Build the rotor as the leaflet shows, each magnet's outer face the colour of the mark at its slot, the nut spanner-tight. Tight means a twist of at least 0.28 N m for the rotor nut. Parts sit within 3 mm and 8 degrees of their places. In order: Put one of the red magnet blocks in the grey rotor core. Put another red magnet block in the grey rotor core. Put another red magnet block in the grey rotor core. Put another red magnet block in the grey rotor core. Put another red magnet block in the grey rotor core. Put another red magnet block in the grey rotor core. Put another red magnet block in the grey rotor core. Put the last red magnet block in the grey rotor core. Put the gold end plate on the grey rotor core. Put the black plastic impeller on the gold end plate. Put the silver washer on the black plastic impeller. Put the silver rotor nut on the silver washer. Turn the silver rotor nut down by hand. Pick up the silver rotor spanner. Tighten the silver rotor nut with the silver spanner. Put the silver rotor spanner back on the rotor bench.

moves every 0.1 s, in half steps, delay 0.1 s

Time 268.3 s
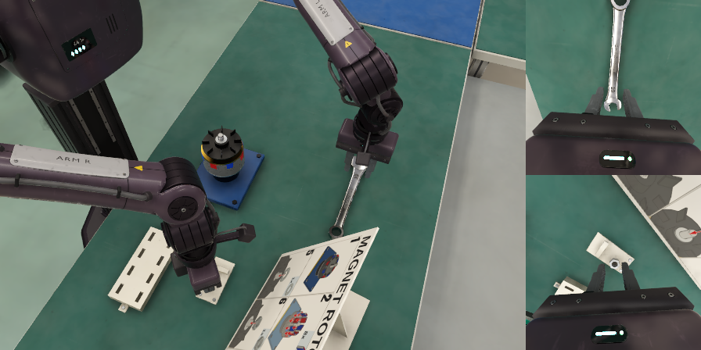C555 R473695328500600500542500409030e406590324 L553690389500600500408500540035e508598446

R497516498500482500500
R497514500
R498512503
R499506502
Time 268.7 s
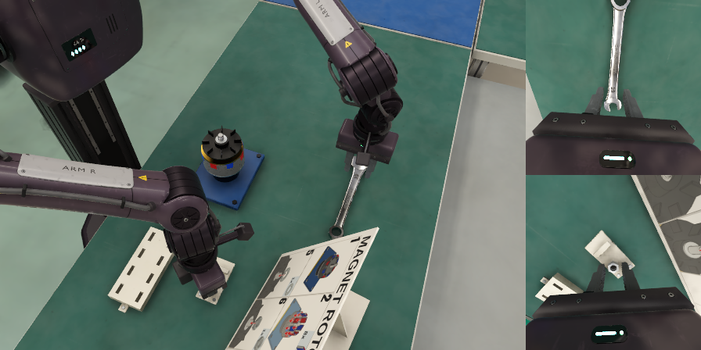C555 R473699327500600500549500413030e407593324 L552691389500600500408500540035e508598446

hold
hold
hold
R498498503500500500484
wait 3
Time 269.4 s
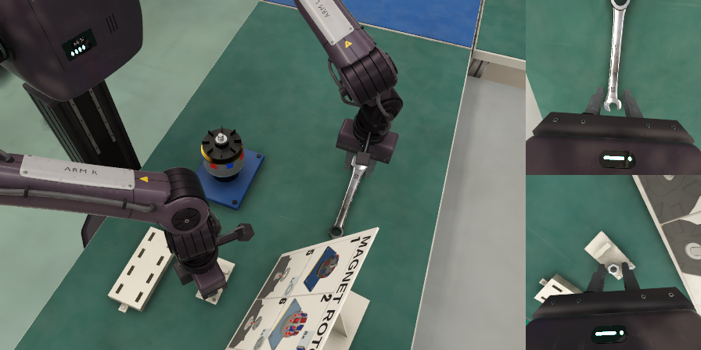C555 R473699327500600500549500413024e407593324 L553691389500600500408500540035e508598446

hold
hold
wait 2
R499482502500498500500
R498460506500496500500
